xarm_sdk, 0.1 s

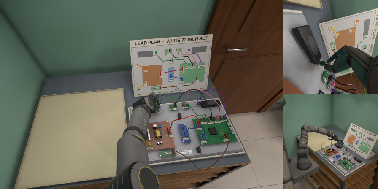R 591 35 910, 0 -53 -85, 100 0 0, 1, tips 13 29 104, 13 48 105, 5 37 63. Base. Camera 161 167 1601, 58 -7 -81, -12 -99 0
arm.set_servo_cartesian([590.7, 34.6, 909.9, 179.8, 32.1, 89.9])
arm.set_gripper_position(7)
arm.move_thumb(12.8, 29.3, 104.2)
arm.move_index(13.3, 48.3, 105.4)
arm.move_middle(5.1, 36.9, 62.7)
base.move(0.0, 0.0, 0.0)

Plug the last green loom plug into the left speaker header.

arm.set_servo_cartesian([590.8, 34.7, 909.9, 179.8, 32.1, 89.9])
arm.set_gripper_position(0)
arm.move_thumb(12.7, 32.5, 103.2)
arm.move_index(13.6, 44.9, 104.0)
arm.move_middle(5.1, 36.9, 61.7)
base.move(0.1, 0.0, 0.0)
